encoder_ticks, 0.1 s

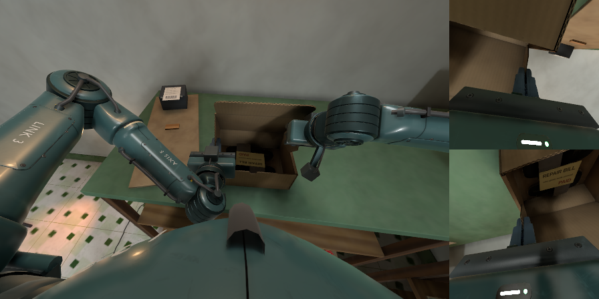R joints 88 51 -89 134 54 -86 87, 440 -162 164, 58 0 -81, 4 100 3, 2. L joints 89 15 -125 129 1 -112 126, 440 61 142, 98 3 -19, -3 100 -3, 2. Torso joints 410. Base. Head 5 48. Camera 108 7 486, 67 6 -74, 9 -100 0
3053,2628,1040,3570,2661,1064,3032,2,3065,2222,630,3521,2062,770,3478,2,410,0,0,2048,2106,2595

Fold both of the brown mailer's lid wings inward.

3055,2626,1039,3566,2663,1063,3024,0,3066,2221,630,3521,2059,773,3478,0,410,0,0,2048,2105,2595
